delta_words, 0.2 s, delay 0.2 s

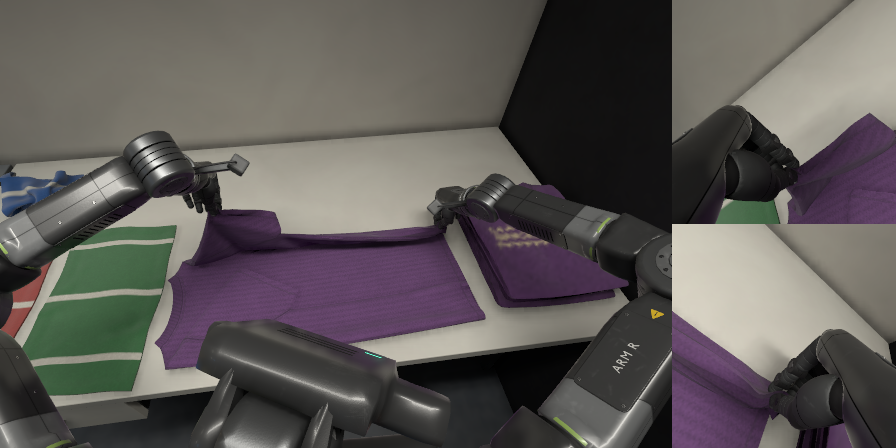R 256 662 597, -1 100 5, -18 -5 98, 0, tips 15 40 124, 22 51 126, 2 48 125, -12 47 122, -28 49 109. L -242 511 500, 0 100 1, 13 1 -99, 0, tips 14 -41 125, 22 -52 126, 3 -51 125, -13 -47 122, -27 -49 109. Base. Camera 1525, 0 75 67, 100 0 0

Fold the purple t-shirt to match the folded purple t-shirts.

R right 2 down 3 near 8 tipaway 1t505535481i496478489m503491495r500500500l500500500 L right 6 down 16 near 41 tipaway 0t505464481i497523489m502510495 B500500500
